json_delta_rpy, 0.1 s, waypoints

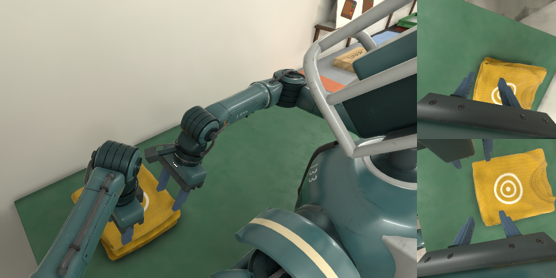R 380 200 120, 17 35 -92, 98 0 18, 55. L 378 330 120, 19 12 -98, 98 -1 19, 53. Base. Camera -24 410 638, 61 -50 -62, -65 -76 -1

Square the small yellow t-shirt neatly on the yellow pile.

{"right": {"position": {"x": 4.6, "y": 0.8, "z": 5.9}, "rotation": {"roll": -0.4, "pitch": -0.7, "yaw": 0.0}, "grip": 0.78}, "left": {"position": {"x": 5.0, "y": 0.6, "z": 6.0}, "rotation": {"roll": 0.0, "pitch": -0.4, "yaw": 0.0}, "grip": 0.77}, "base": {"forward": -0.2, "left": 0.3, "turn_left": 0.0}}
